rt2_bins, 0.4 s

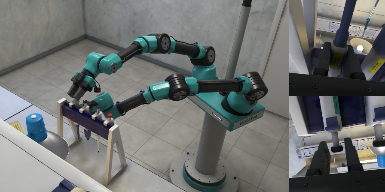R 962 -33 339, 78 34 -53, -39 92 0, 29. L 961 -32 201, 92 38 0, -38 92 0, 24. Camera 1315 1055 1118, -46 -68 -57, -84 53 4

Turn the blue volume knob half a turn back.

0 127 129 128 128 128 154 177 128 128 128 128 128 128 255
